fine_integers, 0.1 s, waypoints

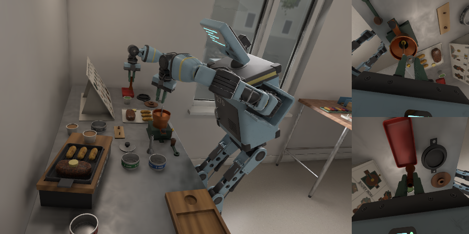R 553 -545 132, 0 7 -100, -100 4 0, 15. L 502 -7 211, 1 -19 -98, 73 -67 14, 21. Base. Camera 858 1019 637, -37 -83 -43, -93 33 16
55257,-54489,13220,-21428,22325,778,1534,50166,-709,21094,27169,11753,-1045,2120,0,0,0

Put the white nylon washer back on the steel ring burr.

54922,-58452,11847,-21497,22883,120,20,48408,-673,19963,28740,12424,-24,1335,-12,-60,7
